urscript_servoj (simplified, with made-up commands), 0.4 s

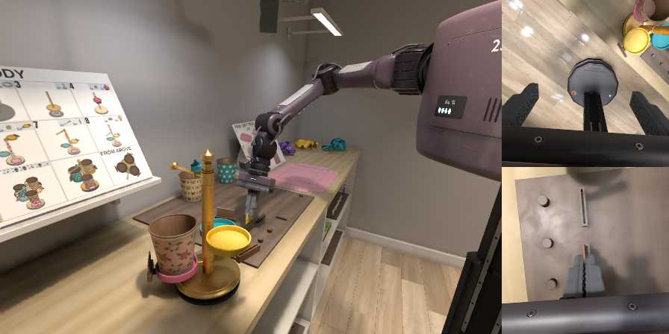R joints 89 72 -120 101 -40 3 -118, 461 -320 73, 21 29 -93, 81 -58 0, 1. L joints 153 8 -137 79 -80 66 139, 499 116 521, 0 0 -100, 0 -100 0, 110. Torso joints 842. Base. Camera 557 398 443, -12 -95 -29, -99 12 4
right: servoj([1.5476, 1.2607, -2.1002, 1.7689, -0.7030, 0.0540, -2.0525])
right: rq_move(252)
left: servoj([2.6771, 0.1346, -2.3854, 1.3786, -1.3927, 1.1566, 2.4330])
left: rq_move(0)
set_torso([0.842])
set_base([0.000, 0.000, 0.0000])

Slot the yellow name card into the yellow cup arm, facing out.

right: servoj([1.6421, 1.2173, -2.0396, 1.9372, -0.8224, -0.0501, -1.7783])
right: rq_move(255)
left: servoj([2.6713, 0.1411, -2.3798, 1.3840, -1.3887, 1.1468, 2.4409])
set_torso([0.844])
